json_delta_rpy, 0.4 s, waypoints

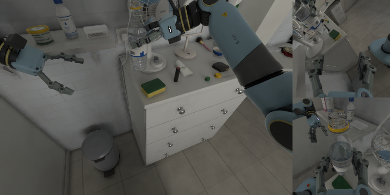R 556 -155 1166, 50 75 -44, 84 -55 2, 58. L 537 59 1088, -14 -81 -57, -75 47 -47, 92. Head -21 46. Camera 146 -30 1334, 64 -25 -72, -37 -93 0

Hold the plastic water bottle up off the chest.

{"right": {"position": {"x": -1.2, "y": 87.9, "z": -0.2}, "rotation": {"roll": 1.2, "pitch": 1.1, "yaw": 8.0}, "grip": 0.47}, "left": {"position": {"x": -0.2, "y": -9.1, "z": 4.1}, "rotation": {"roll": -10.7, "pitch": 11.3, "yaw": 6.4}}}
